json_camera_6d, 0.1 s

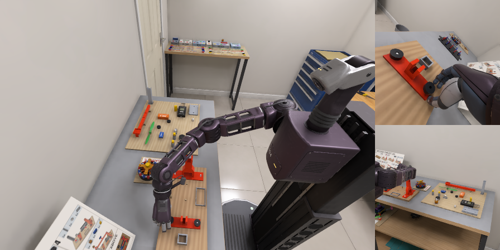R -79 367 665, -4 75 66, 7 66 -75, 28, tips 13 19 104, 20 60 105, 5 58 105, -8 34 55, -18 33 50. Base. Camera 1614, 4 -75 -66
{"arm": {"position": [-0.079, 0.367, 0.665], "rotation": [0.997, -0.014, 0.079, 0.068, 0.659, -0.749], "gripper": 0.028, "thumb": [0.013, 0.019, 0.104], "index": [0.020, 0.060, 0.105], "middle": [0.005, 0.058, 0.105], "ring": [-0.008, 0.034, 0.055], "little": [-0.018, 0.033, 0.050]}, "base": [0.000, 0.000, 0.000]}

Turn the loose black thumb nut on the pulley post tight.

{"arm": {"position": [-0.065, 0.372, 0.660], "rotation": [0.997, -0.010, 0.080, 0.067, 0.660, -0.748], "gripper": 0.027, "thumb": [0.013, 0.019, 0.105], "index": [0.020, 0.059, 0.105], "middle": [0.005, 0.059, 0.105], "ring": [-0.008, 0.034, 0.055], "little": [-0.018, 0.033, 0.050]}, "base": [0.000, 0.000, 0.000]}
